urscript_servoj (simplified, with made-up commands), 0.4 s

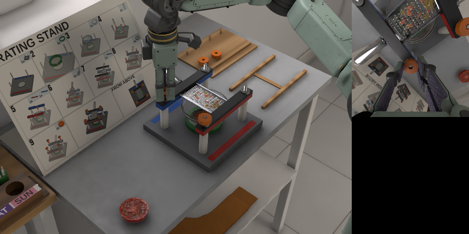R joints 7 105 -74 99 -72 103 -153, 570 341 146, 0 0 -100, -94 35 0, 29. Torso joints 582. Base. Camera -204 772 882, 63 -38 -68, -51 -86 0
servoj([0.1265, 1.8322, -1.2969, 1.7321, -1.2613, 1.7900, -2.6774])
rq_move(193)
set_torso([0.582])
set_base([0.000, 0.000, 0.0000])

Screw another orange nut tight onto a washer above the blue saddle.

servoj([0.1276, 1.8272, -1.3024, 1.7376, -1.2664, 1.7848, -2.6763])
rq_move(253)
